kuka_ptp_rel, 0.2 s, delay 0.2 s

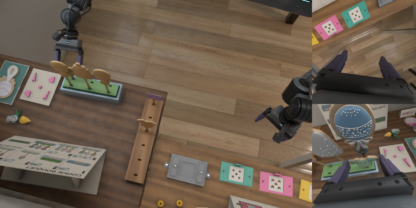R joints 35 82 -112 63 39 20 -81, 362 -696 165, 76 11 -64, 14 -99 1, 87. L joints -3 13 -28 120 41 -112 143, 361 157 222, 3 -10 -99, -47 -88 7, 94. Torso joints 660. Base. Camera 767 -154 1194, -34 -12 -93, -34 94 1

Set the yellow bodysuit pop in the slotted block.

R: PTP_REL {A1 0.23, A2 4.10, A3 0.34, A4 7.95, A5 -1.37, A6 -2.31, A7 -4.09}
R: GRIP(93.9)
L: PTP_REL {A1 0.01, A2 0.05, A3 0.09, A4 0.03, A5 -0.01, A6 -0.05, A7 -0.06}
